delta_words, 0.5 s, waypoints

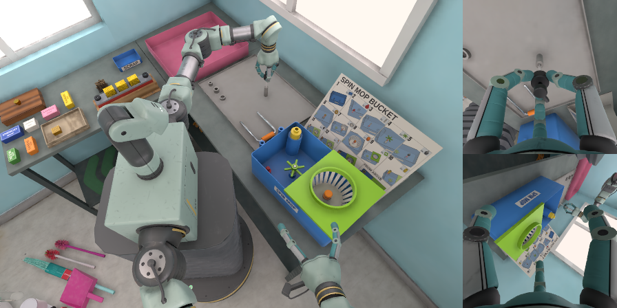R 147 730 156, -10 53 84, 8 -84 53, 142, tips 0 -82 147, 71 41 147, -71 41 147. L 100 849 917, 0 100 0, 83 -1 56, 24, tips 0 20 146, 17 -10 146, -17 -10 146. Base. Camera 984, -7 86 51, 100 8 0

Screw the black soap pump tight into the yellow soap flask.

R right 0 tipaway 0 L right 33 up 75 near 120 tipaway 4 ccw 32 tipright 10 close 14t500486493i482511490m518511490 B500500500
